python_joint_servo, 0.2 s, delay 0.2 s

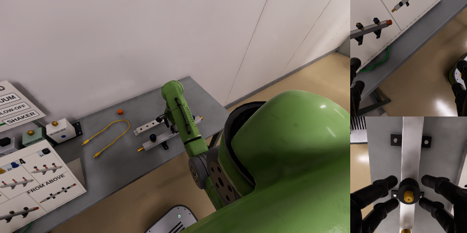R joints 16 -30 87 53 56 -143 41, 440 -300 111, -1 0 -100, 100 -2 -1, 32, tips 19 -22 146, 18 25 147, -18 23 147, -18 -23 147. L joints 67 -30 69 70 98 -145 44, 347 431 109, 50 -35 -79, -73 -66 -18, 126, tips 18 74 147, 18 -74 147, -18 -74 147, -18 74 147. Torso joints 792. Base. Head -37 52. Camera 92 -45 752, 49 -37 -79, -60 -80 0
right.servo_j([0.277, -0.530, 1.526, 0.926, 0.975, -2.491, 0.716])
right.gripper.move(0.032)
right.move_thumb(0.019, -0.022, 0.146)
right.move_index(0.018, 0.025, 0.147)
right.move_middle(-0.018, 0.023, 0.147)
right.move_ring(-0.018, -0.023, 0.147)
left.servo_j([1.162, -0.531, 1.211, 1.213, 1.706, -2.526, 0.761])
left.gripper.move(0.126)
left.move_thumb(0.018, 0.074, 0.147)
left.move_index(0.018, -0.074, 0.147)
left.move_middle(-0.018, -0.074, 0.147)
left.move_ring(-0.018, 0.074, 0.147)
torso.move(0.792)
base.move(0.000, 0.000, 0.000)
head.move(-0.648, 0.905)

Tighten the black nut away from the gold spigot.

right.servo_j([0.264, -0.519, 1.570, 0.950, 1.117, -2.668, 0.336])
right.gripper.move(0.028)
right.move_thumb(0.019, -0.023, 0.146)
right.move_index(0.018, 0.023, 0.147)
right.move_middle(-0.018, 0.022, 0.147)
left.servo_j([1.162, -0.536, 1.222, 1.208, 1.708, -2.528, 0.762])
torso.move(0.791)
